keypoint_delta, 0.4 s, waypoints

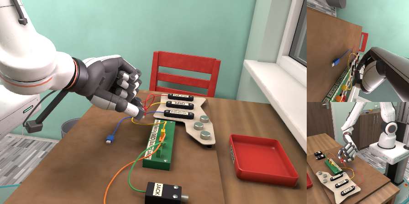R -7 263 557, 86 50 11, -14 1 99, 0, tips 24 50 156, 26 79 158, 9 63 91, -14 60 81, -31 58 74. Base. Camera 1106, 2 40 92, 100 -6 0

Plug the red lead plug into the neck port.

R496484489470538531458540537t501509496i501492496m500501499r500500499l500501499 B500500500
